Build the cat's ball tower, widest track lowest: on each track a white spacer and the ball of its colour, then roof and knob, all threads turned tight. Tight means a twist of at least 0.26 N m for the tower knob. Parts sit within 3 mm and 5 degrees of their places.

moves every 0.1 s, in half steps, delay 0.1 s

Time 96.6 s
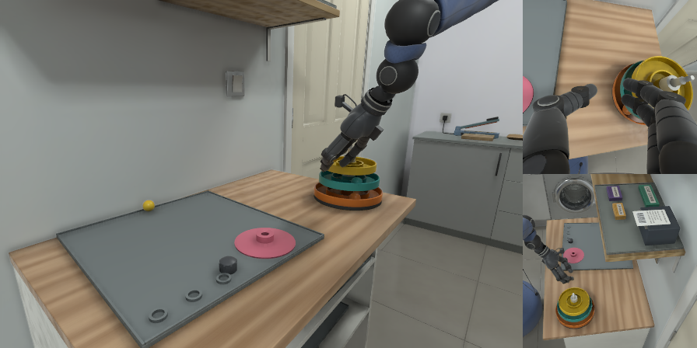C515 R543544437469579552573484567043t500467677i515531678m485532678e639424449

R403528452e359500494
R400526459500498500500e371508492
R395518473e388514489
R391512484e406518490
R391506498501498503500e423522492
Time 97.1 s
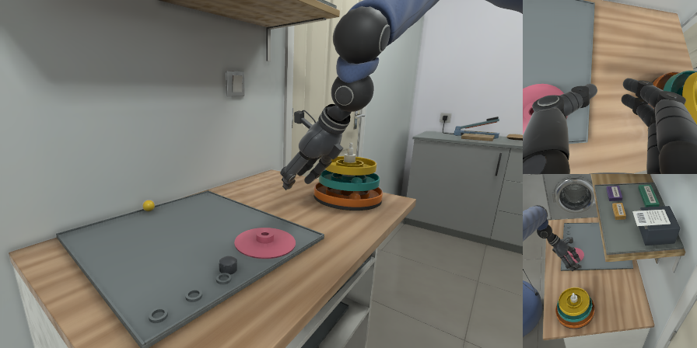C515 R516551427469580552572484567043t500467677i515531678m485532678e604425445

R391502506e434524493
R390500513e438524493
R389500514e438524490
R389498514
R389498514
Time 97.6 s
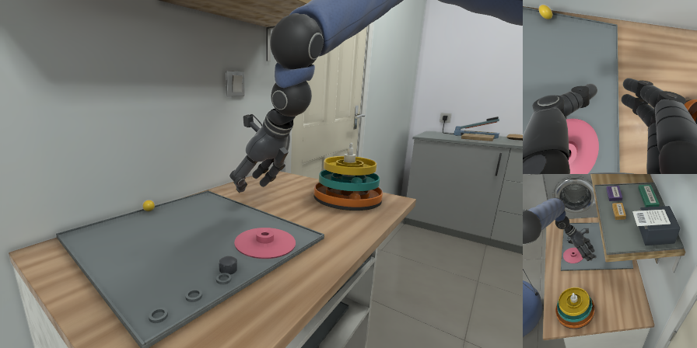C515 R487553430469579552572484568043t500467677i515531678m485532678e585429440

R391498515
R391498515501498503500
R391498515
R389498514e435524473
R390498513
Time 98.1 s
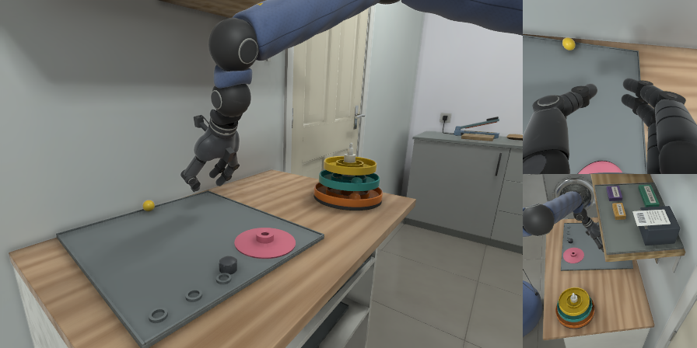C515 R458553434468579552572484568043t500467677i515531678m485532678e567436434

R389498514
R391498515
R395502515504498502500
R407506515
R424512512
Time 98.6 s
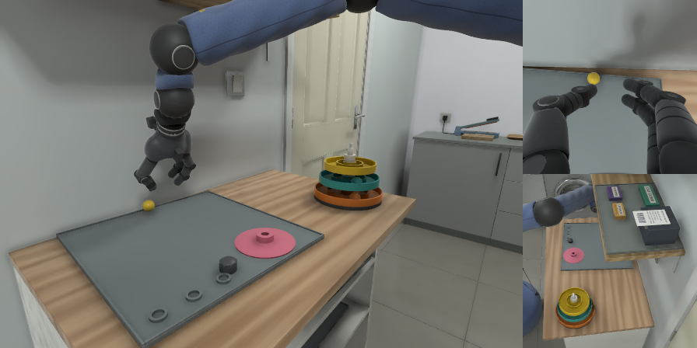C515 R430555438468579552571484568043t500467677i515531678m485532678e549443424

R453518507
R480518503
R496512503
hold
hold
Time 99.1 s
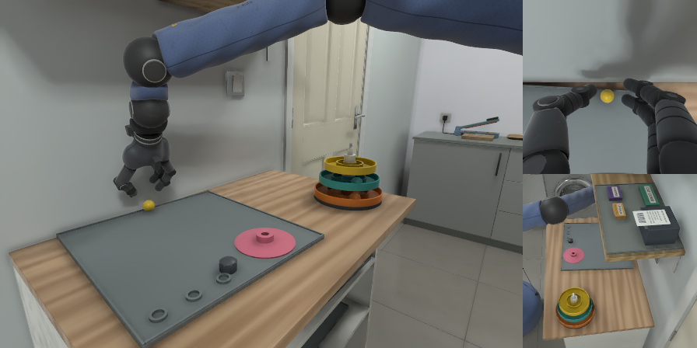C515 R421559439468579553571484568043t500467677i515531678m485532678e544448422

hold
R501516498
R501532498
R501542498
R501536498
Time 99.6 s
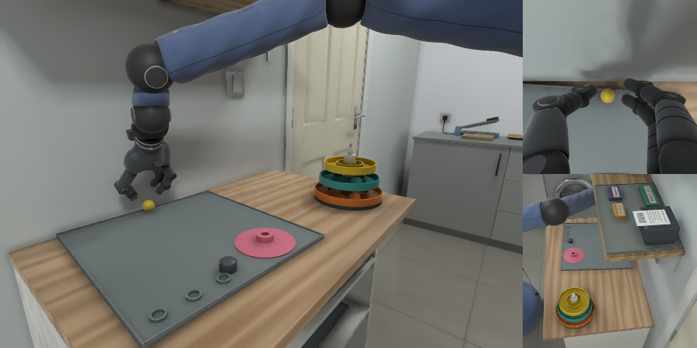C515 R421565439468579553571484568043t500467677i515531678m485532678e543451423

R499528497
R499518497
hold
hold
hold
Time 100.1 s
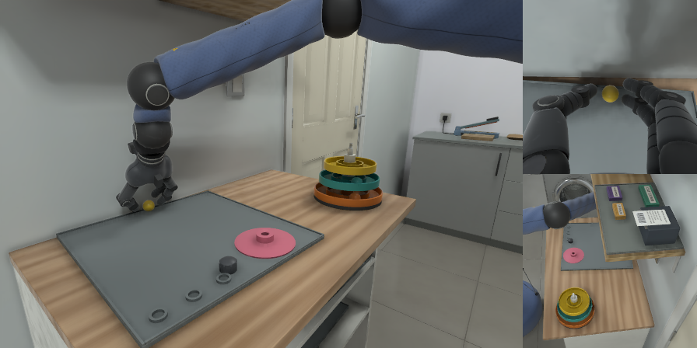C515 R421570439467579553571484568043t500467677i515531678m485532678e542454423

Rt500509500i500493501m500492500
Rt500513500i500489501m500488500
Rt500512500i500488500m500488500
Rt500503499i500497499m500498499
Rt500504497i500498498m500496498
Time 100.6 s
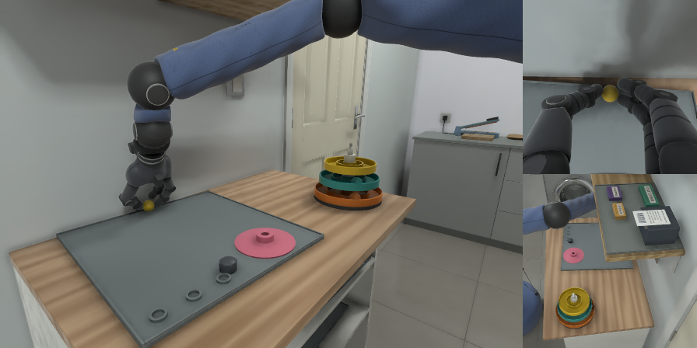C515 R421569439467579553571484568023t500477677i515521678m485524678e542454423

Rt500508496i500497498m500493497
Rt500509497i500495498m500492498
hold
Rm500491497
Ri500498500m500489497
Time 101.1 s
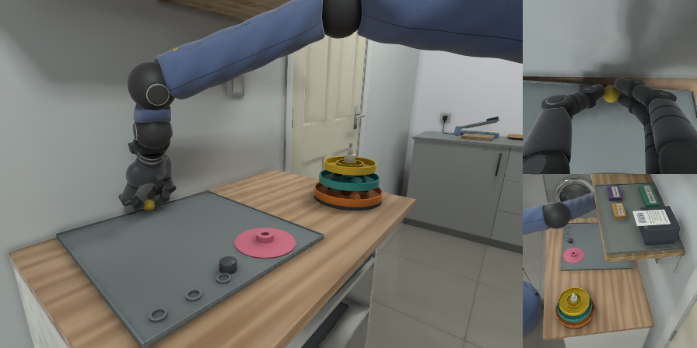C515 R421570439467579553571484568018t500480675i515516676m485524678e542454423

hold
R501492498
R504478497
R509460496
R517444493
R538444484
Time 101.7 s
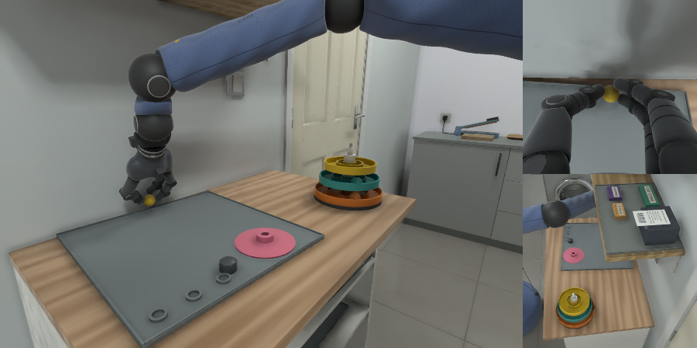C515 R424561439467578553571484568018t500480676i515515676m485524678e545450424

R565454471498504499500
R585470458498508499500e539460516
R593486451500510500500
R596496449501512498500
R595500448499512497500e515462492
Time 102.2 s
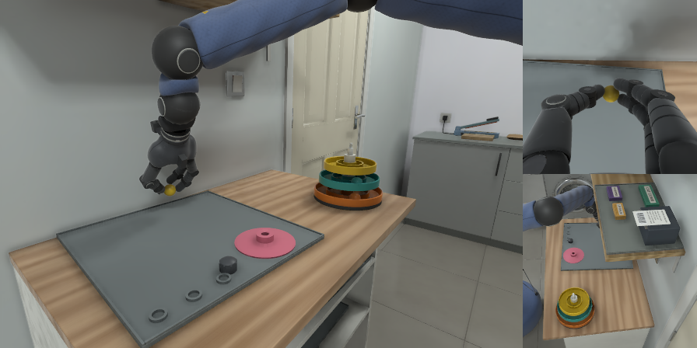C515 R446556428470578554576485563018t500480676i515515676m485524678e554439427

R596498453499514497500e514440478
R600494455499514497500e512428468
R604492464499514497500e517432471
R606490474499514497500e525448486
R607488485499514497500e535460498
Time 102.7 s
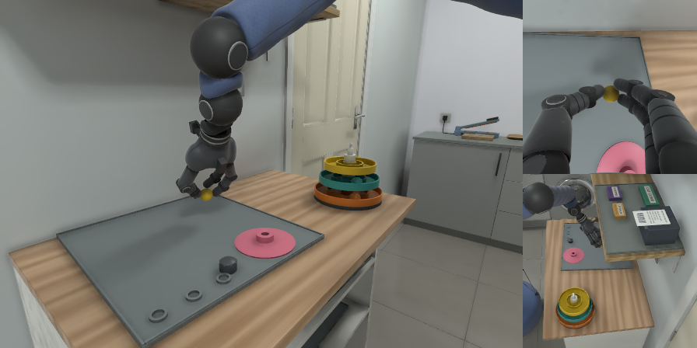C515 R470555420476578557582485555018t500480676i515515676m485524678e560422422

R606484496499512497500e538442484
R605482507499512497500e546440485
R604476516499514497500m500488496e556454504
R602476526499514497500e568472522
R599474535499514497500e574476527
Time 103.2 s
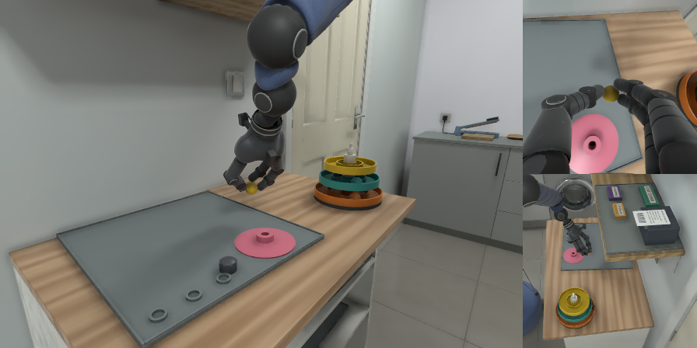C515 R498550423482579559587485546017t500480676i515515676m485524678e574409421

R596472541499514497500e580480528
R596470541501514498500e585480528
R594470540501512498500e588482525
R594470540501512498500e591482525
R593470542501514498500e595484522
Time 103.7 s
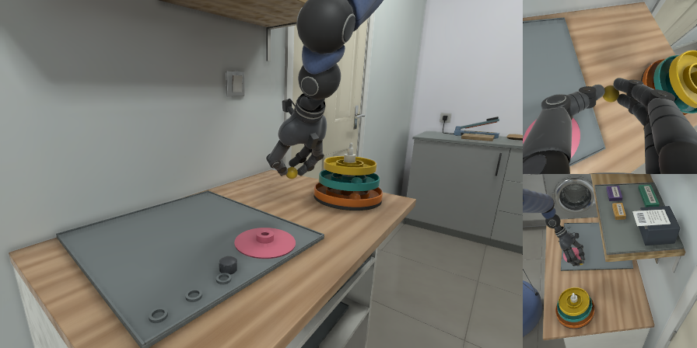C515 R523543434489579560592485537018t500480676i515515676m485524678e597403428

R593472542501514498500e597488521
R593470542501514498500e601490518
R593470542501512498500e604492516
R592470541501512498500e607496515
R590472540501510498500e612502515
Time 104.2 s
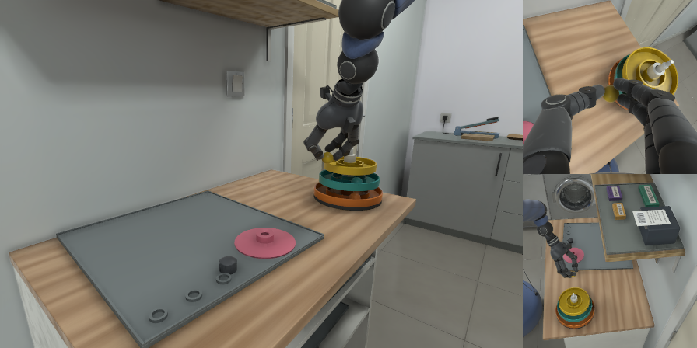C515 R550535447496579561595485526018t500480676i515515676m485524678e624400431

R584478537500506500500e610508510
R577492533
R561510525501502498500
R541532517
R520542508t500506499m500488496
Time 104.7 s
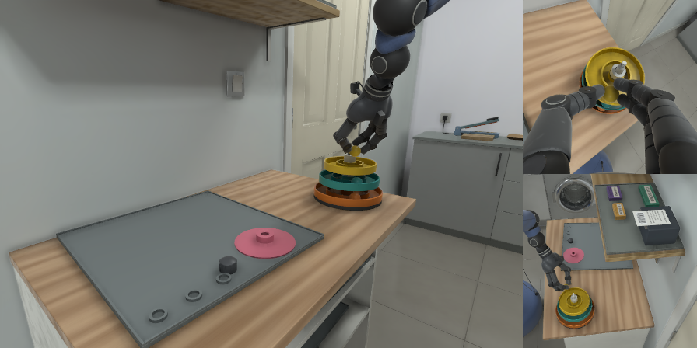C515 R566538454498579561596485524018t500479676i515515676m485524678e646404435

R508542502
R502532496
R500522496e487516511
R500512496
R499504497
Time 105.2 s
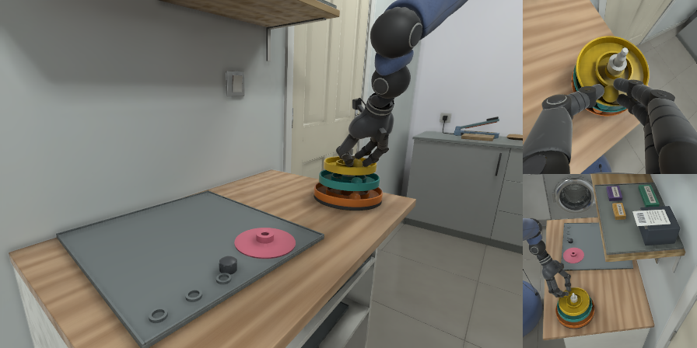C515 R567545455498579561596484524018t500479677i515515676m485523678e642409439

hold
hold
hold
Rt500504499m500494498
R499498497t500501500m500499500
Rt500499500i500502500m500502500
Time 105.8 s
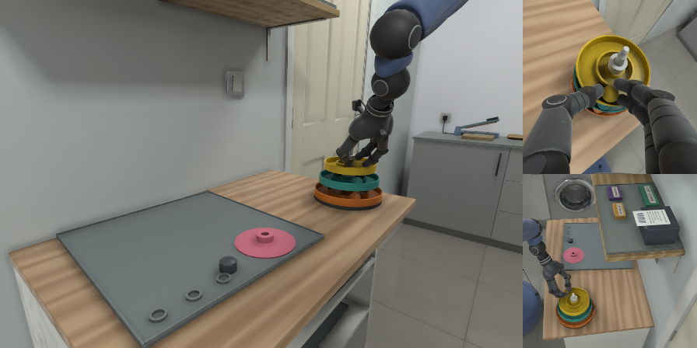C515 R567546455498579561596484524019t500478677i515515676m485524678e642409439

R500496496t500497500i500503500m500503500
R500492496t500496500i500505500m500504500
R499486497t500491500i500510501m500508500
R498472495t500487500i500516502m500513500
R497458487i500514502m500508500
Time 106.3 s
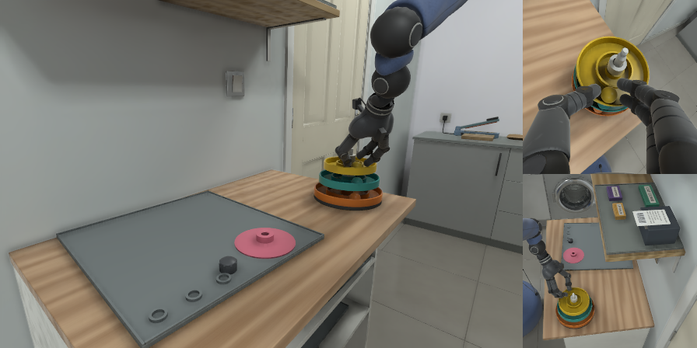C515 R567542454498579561596484524043t500466677i515529677m485535678e643408438

R491452461m500503500
R476456438500496500500i500505501e474458468
R451476425498486499500e451468477
R430500426496474498500e443490493
R422516433496468498500e445508505
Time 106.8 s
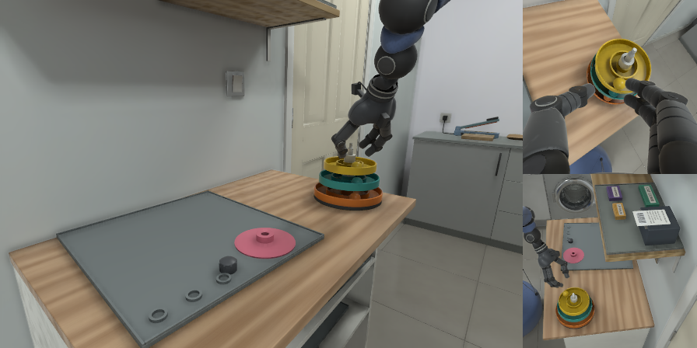C515 R556536439491580560592484535051t500463677i515536678m485536678e634399431

R420522436496464500500e452518511
R421524434496462500500e458522516
R421522434496462500500e459526517
R420524436496462500500e461532518
R418522437497462501500e464534522
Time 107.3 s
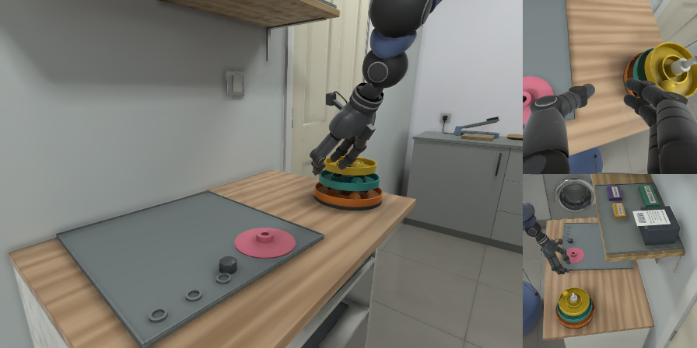C515 R535543422474582552576484563051t500463677i515536678m485536678e619402433

R419524435496462500500e467538524
R419522435496462500500e469540525
R419522438495462502500e471546526
R418522437495462502500e472546528
R419524438496462503500e470550527
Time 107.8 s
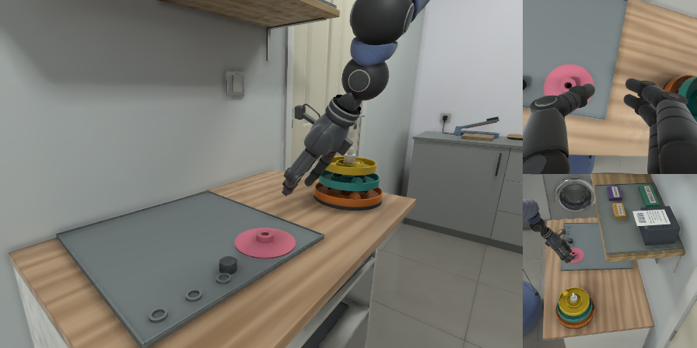C515 R516549408461583539554486583051t500463677i515536678m485536678e606410436

R423526440497464501500e468552526
R433530447497474501500e460548520
R445530458497484501500e455542513
R465530473e466536514
R485526485e482530513
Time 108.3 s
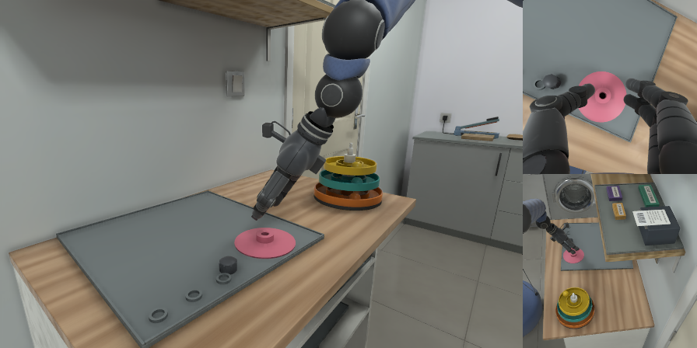C515 R500557396455584530536487592051t500463677i515536678m485536678e593419438

R496514495e496520512
Re504510509
hold
hold
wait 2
R502518496
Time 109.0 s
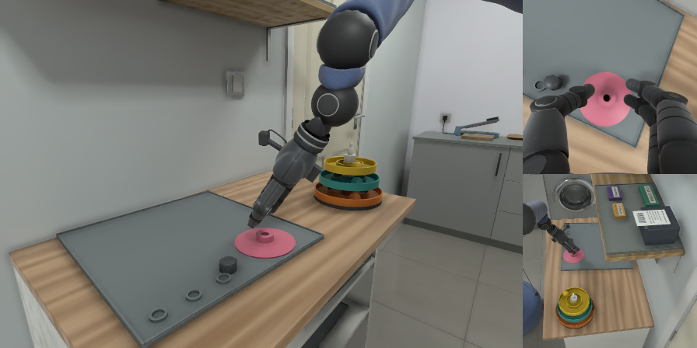C515 R500559395454584529536488592051t500463677i515536678m485536678e592421439

R504536497
R504542497502498501500
R501538498
R502530496e488526510
R499520497
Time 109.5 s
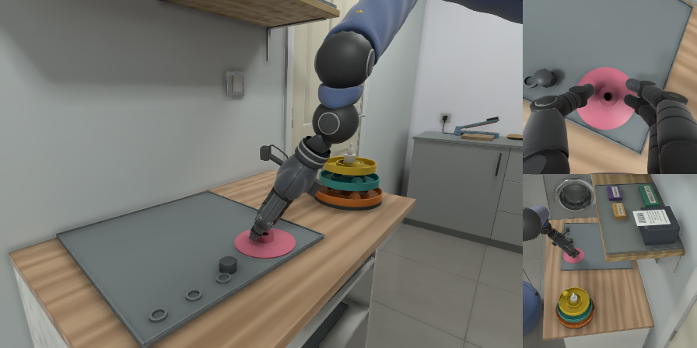C515 R500568396454584529535487593051t500463677i515536678m485536678e587429441

R500508496
hold
hold
hold
Rt500505500i500495500m500496500
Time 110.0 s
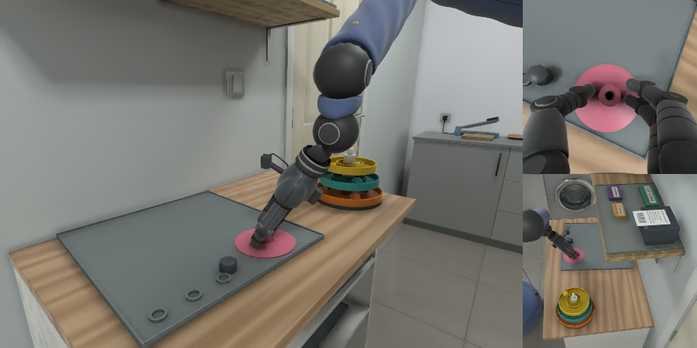C515 R500570395453584529535487593050t500463677i515536678m485536678e587429441

Rt500513500i500487500m500488500
Rt500513500i500487500m500488500
Rt500502499i500498499m500499499
Rt500505498i500498499m500496499
Rt500509497i500495498m500493498
Rt500508498i500495499
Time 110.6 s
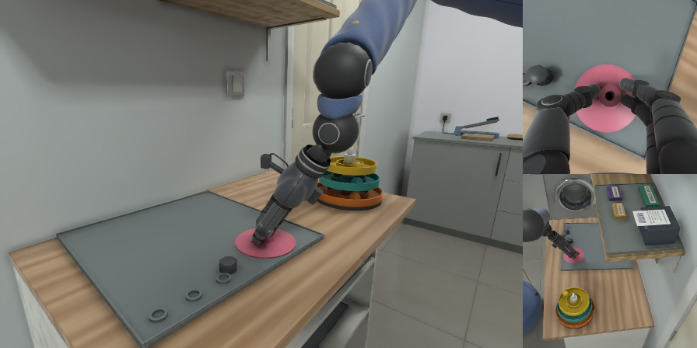C515 R500570395454584529535487593031t500473676i515524677m485529678e586429441

R499498497t500508497i500496498m500492498
Rt500508497i500497499m500491498
Rt500509497i500497499m500490497
hold
Rt500510497i500497500m500488497
hold
R501490498
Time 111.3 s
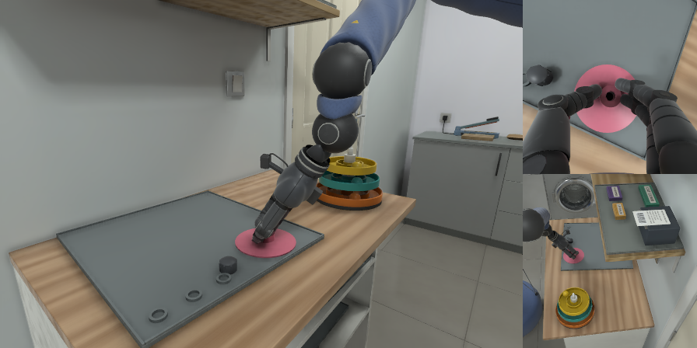C515 R500570395454583530535487593025t500475676i515517676m485529678e586429441

R503478499
R506458505t500508498i500501500
R512440511t500504499i500504501m500491498
R525428526500504500500e579454500
R541426544500510500500t500506498i500502500m500490498e597454503
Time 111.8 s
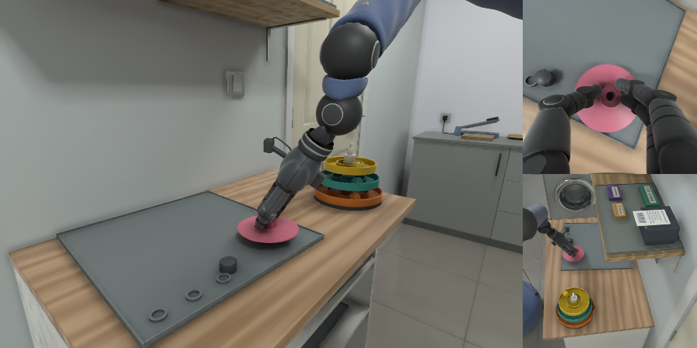C515 R503559399454583530536487592027t500475676i515519676m485529678e597421441

R555432560500514500500t500507498i500499500e612462506
R562442571500518500500t500508497m500489497e616474511
R567448575501520498500t500510497i500497499m500488497e615482508
R567450575501520498500t500511497i500497499m500487497e614486505
R566450573501520498500e612490502
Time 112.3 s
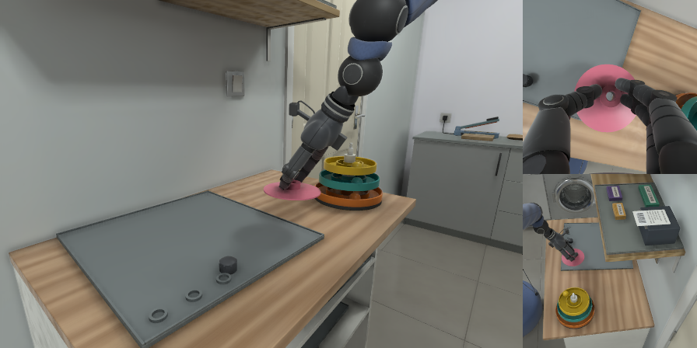C515 R520544417459584536550488586025t500476676i515517676m485529678e627414442

R566450573501520498500m500486497e612492497
R566450573501520498500m500485496e609496494
R567450575501520498500e607500493
R567450575501520498500e604504491
R567452575501520498500e599508488
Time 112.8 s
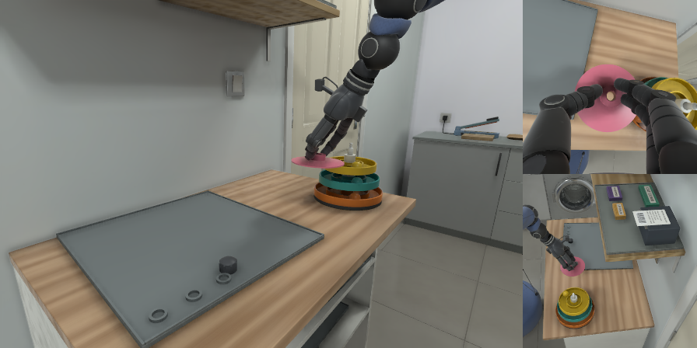C515 R539530440467584543565488575024t500476676i515516676m485530679e655412440

R569458576501520498500e594516488
R570466579503520499500e590522492
R570478579502520501500e581530495
R567488575501518498500e573534497
R559498564501514498500e562536498
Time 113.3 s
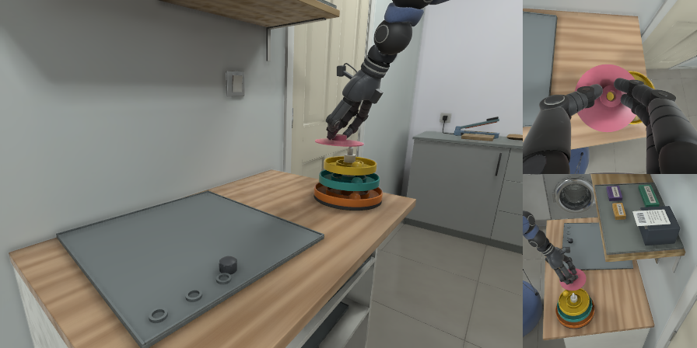C515 R556525459473584547576488564024t500476676i515516676m485530679e678418437

R548500552503510499500e555534499
R536498539503506499500e543530500
R523498525e531524500
R512498511e520516501
R504496502
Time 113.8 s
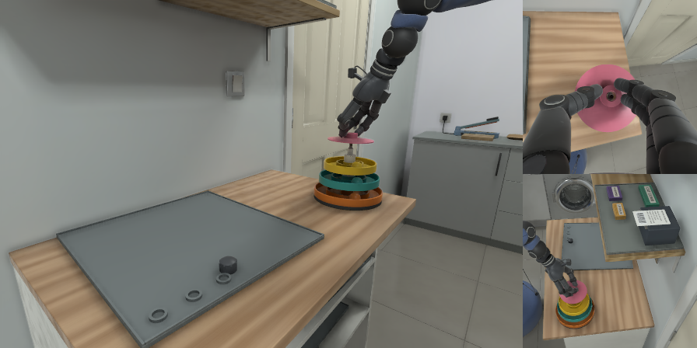C515 R565525469476584549579487560024t500476676i515516676m485530679e688424437

R501496498
hold
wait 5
R499504497
R499514497e508532515
R501520498e508542520
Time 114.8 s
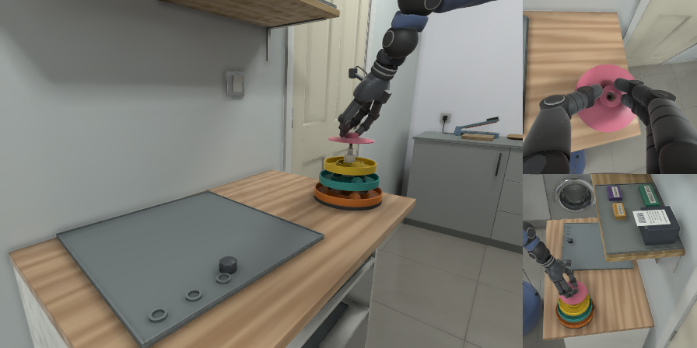C515 R565527469476584549579487560024t500476676i515516676m485530679e688426438

R501520498e509540518
R499518497
R498518495
R498520495
R500522496
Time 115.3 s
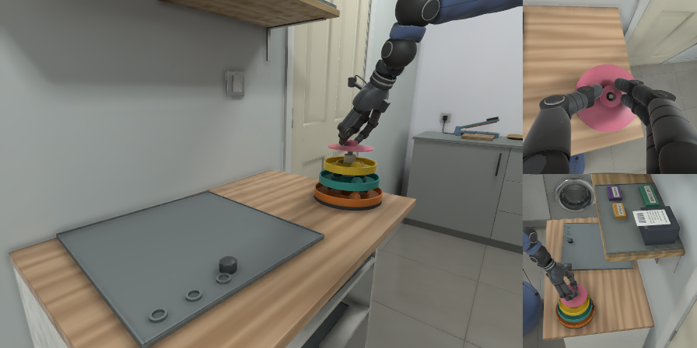C515 R565532469476584549579487560024t500476676i515516676m485530679e687431441

R499524497t500508497m500483495
R498514499
hold
R500498496
hold
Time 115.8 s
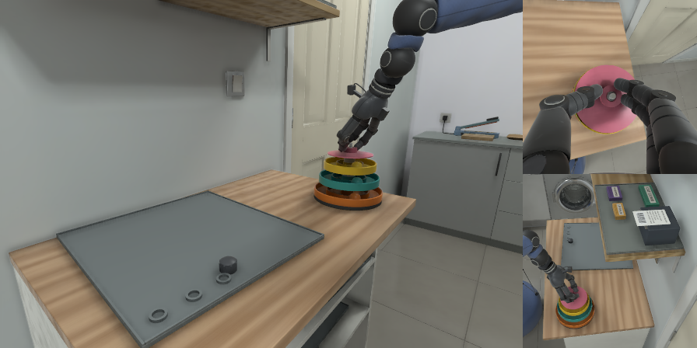C515 R565536469476584549579487560024t500476676i515516676m485530678e686433442

hold
R499498497t500506498m500488497
Rt500502499m500496499
Rt500499500i500501500m500501500
Rt500498500i500502500m500502500
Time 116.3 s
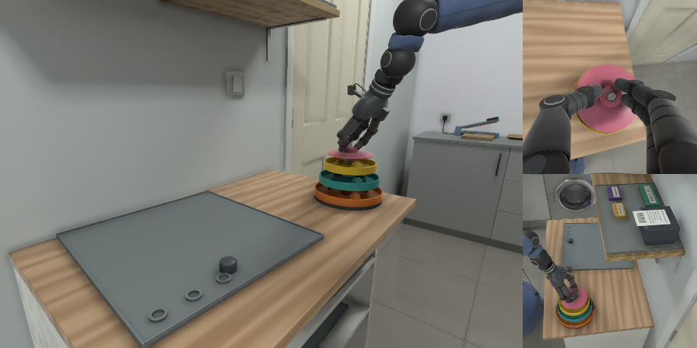C515 R565536469476584549579487560025t500475676i515516676m485530678e686433442

R499492497t500497500i500504500m500503500
R500486496t500496500i500505500m500504500
R503472490t500492500i500513502m500506500
R505462478i500512502m500502500
R496460451i500510502m500498500e496472487
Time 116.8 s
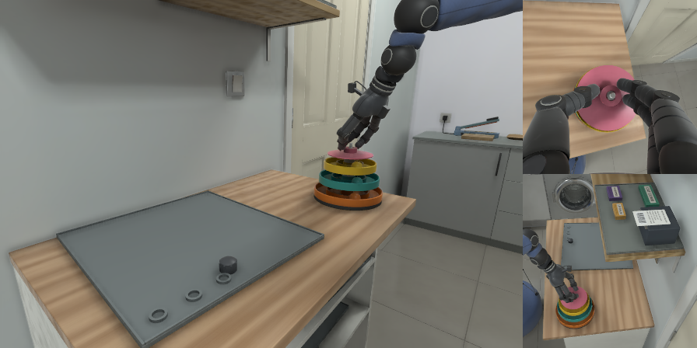C515 R565533468476584549579487560040t500468677i515525677m485536679e688431441

R482470425498502499500e469456491
R457490414493502496500e429450502
R439512414489504494500i500502500e400454511
R428524418485504494500e384460512
R424526420485504494500e384468510
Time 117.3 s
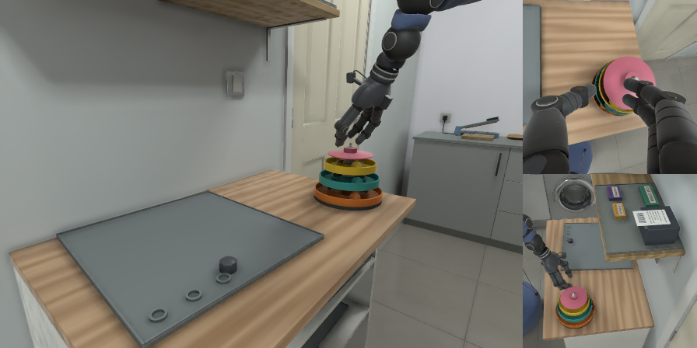C515 R557531449479586546580488559045t500465677i515533678m485534679e666417441

R427524419485504494500e385476508
R427524419485504494500e388486507
R427524419482504495500e393490503
R427526419482504495500
R427526419484504496500
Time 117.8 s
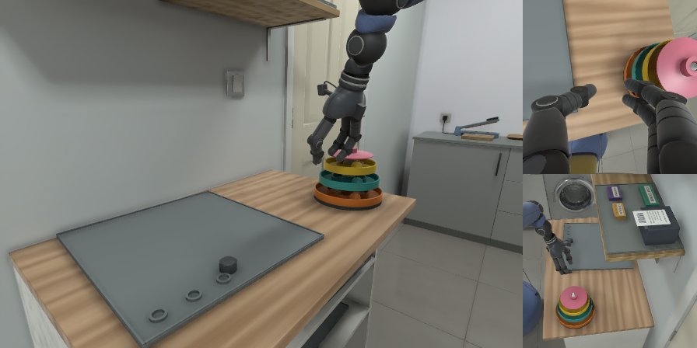C515 R536539427486593533582493557046t500465677i515533678m485534679e635411441

R427526419485504494500
R428526422485504494500e399510495
R426526421484504496500e403512492
R428524422484506496500
R429526420484506496500
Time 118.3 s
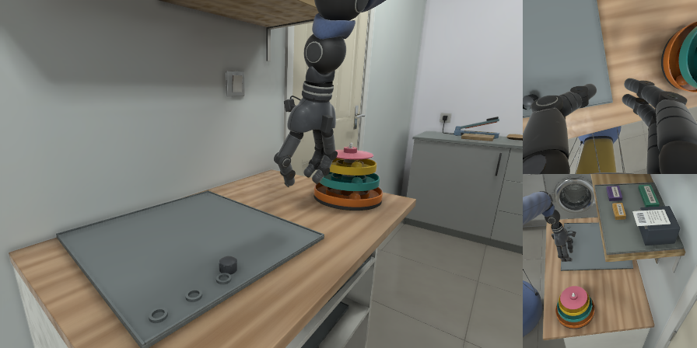C515 R519546408491597522584495554046t500465677i515533678m485534679e606413438

R428526422485504494500
R428526422485504494500e412532488
R426526421484504496500e415532485
R429526420484504496500e419536487
R429526420484504496500e420542485
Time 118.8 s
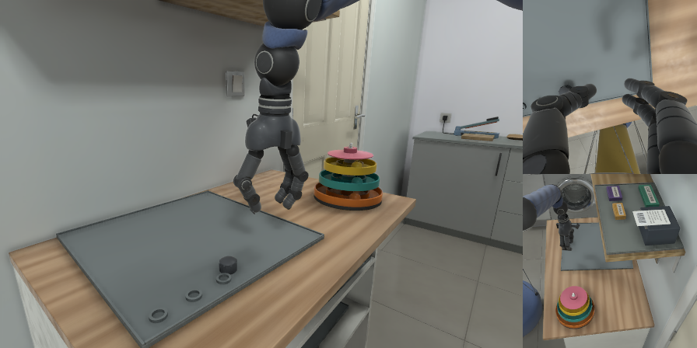C515 R500553388497600508586498551046t500465677i515534678m485534679e581421434

R431528424487504495500e421544484
R438528432492502498500e427538480
R449524442496500500500e441530483
R467522460e459524488
R481518476
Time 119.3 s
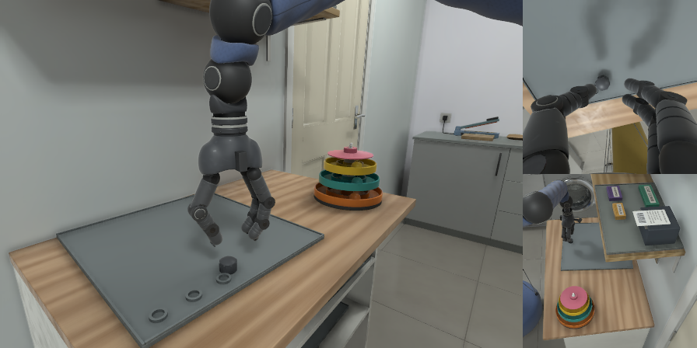C515 R484561371501600500587499549046t500465677i515533678m485534679e563429428

R492510489
hold
hold
hold
R501514498
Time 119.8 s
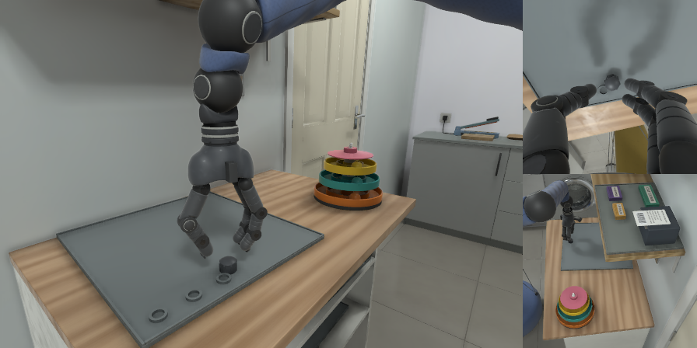C515 R483563369500600500587500549046t500465677i515534678m485534679e562430428

R503530499500502500500
R503536499
R501530498
R502524496
R499516497
